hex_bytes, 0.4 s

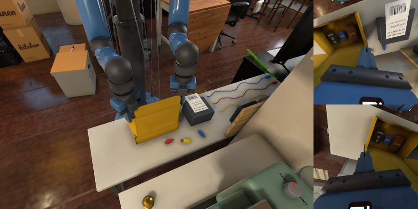R -98 508 347, 2 100 -5, 65 3 76, 2. L 108 508 433, 2 100 -5, 100 -3 -7, 2. Base. Camera 683, 1 77 63, 100 -2 0

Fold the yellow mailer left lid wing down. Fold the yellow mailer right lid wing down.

8938F0856872638CBDF3F89370D85678A64C343F3F800800800
